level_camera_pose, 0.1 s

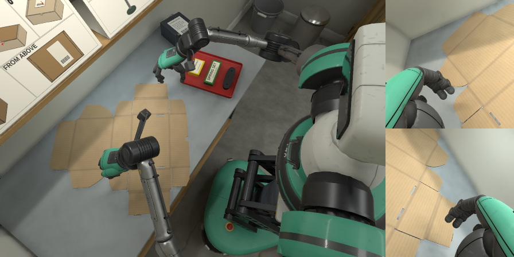R -46 671 522, 10 99 0, -99 10 8, 59, tips 15 10 124, 24 84 125, 6 84 125, -10 40 66, -22 39 60. L -176 673 196, 9 100 0, 99 -9 -10, 59, tips 15 -10 124, 24 -84 125, 6 -84 125, -10 -40 66, -22 -39 59. Base. Camera 814, 4 90 43, 100 -5 0
R489668381510599500401510508059t500500500i500500500m500500500r500500500l500500500 L456668299509600500599491490059t500500500i500500500m500500500r500500500l500500500 B500500500

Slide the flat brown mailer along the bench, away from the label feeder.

R481673379511599500401511504060t500499500 L456672294511599500599489495060t500501500
